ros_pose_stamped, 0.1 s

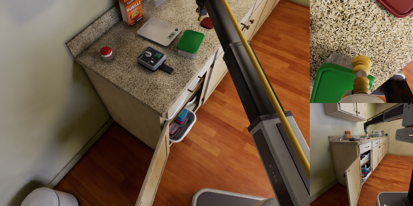R 375 -969 871, 0 0 -100, -94 -35 0, 40. Camera 408 -19 1612, 14 -48 -87, -98 -17 -7
pose: {position: {x: 0.3751, y: -0.9694, z: 0.8708}, orientation: {x: -0.823, y: 0.569, z: -0.001, w: 0.001}}
gripper: {position: 0.0400}

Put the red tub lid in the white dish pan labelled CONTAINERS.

pose: {position: {x: 0.3446, y: -1.0077, z: 0.8486}, orientation: {x: -0.797, y: 0.604, z: -0.001, w: 0.002}}
